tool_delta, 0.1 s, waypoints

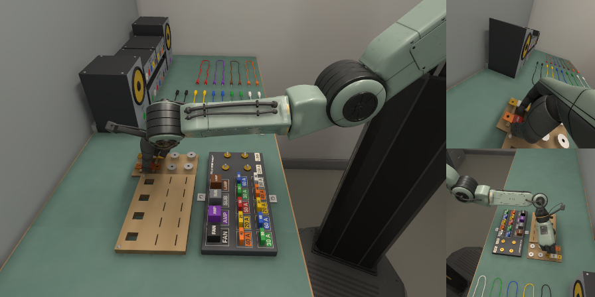R -199 488 537, -34 94 0, 2 0 100, 14, tips 19 33 149, 20 79 150, 8 52 89, -13 48 80. Base. Camera 525, 1 63 77, 100 -2 0

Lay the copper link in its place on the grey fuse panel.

R497503508500499500501t500501500i500501500m500500500r500500501 B500500500
